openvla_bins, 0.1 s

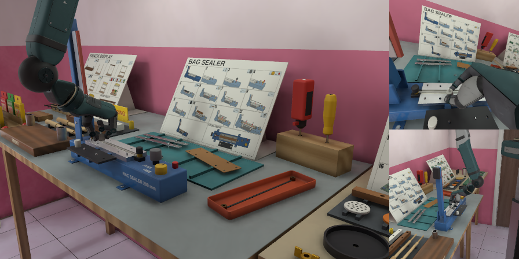R -238 15 880, -9 74 66, 96 -12 27, 6, tips 15 29 125, 16 56 126, 6 44 67. Base. Camera 1138, -1 -96 -26

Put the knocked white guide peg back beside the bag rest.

128 128 128 120 121 123 0 128 128 128 128 128 128 128 128 128 128 128 128
